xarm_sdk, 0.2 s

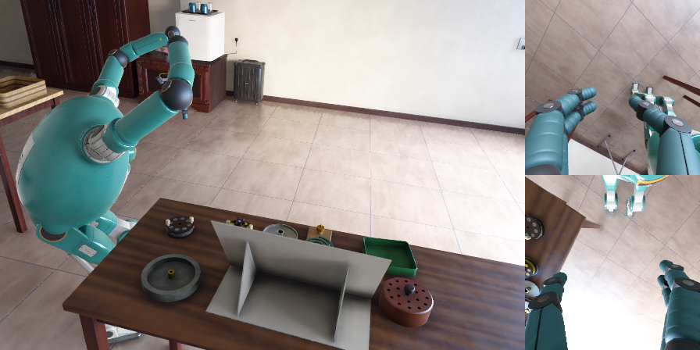R 355 -107 1129, 0 0 -100, 0 100 0, 126, tips 0 -75 146, 12 74 147, -12 74 147. L 442 450 1081, 0 0 -100, 0 -100 0, 45, tips 0 32 145, 12 -30 147, -12 -30 147. Base. Camera 75 -1535 1633, 36 80 -47, 92 -38 6
right.set_servo_cartesian([355.3, -107.0, 1129.2, 179.8, 0.1, 179.9])
right.set_gripper_position(850)
right.move_thumb(0.0, -74.9, 145.6)
right.move_index(11.5, 73.6, 146.7)
right.move_middle(-11.5, 73.6, 146.7)
left.set_servo_cartesian([442.4, 450.5, 1080.9, -180.0, -0.1, 0.1])
left.set_gripper_position(305)
left.move_thumb(0.0, 32.0, 145.3)
left.move_index(11.5, -30.4, 146.7)
left.move_middle(-11.5, -30.4, 146.7)
base.move(0.0, 0.0, 0.0)

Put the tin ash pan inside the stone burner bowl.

right.set_servo_cartesian([356.4, -106.1, 1128.8, 179.8, 0.0, 179.9])
left.set_servo_cartesian([443.5, 451.3, 1080.1, -180.0, 0.0, 0.1])
left.set_gripper_position(309)
left.move_thumb(0.0, 32.3, 145.3)
left.move_index(11.5, -30.8, 146.8)
left.move_middle(-11.5, -30.8, 146.8)
base.move(15.4, 9.5, -2.4)
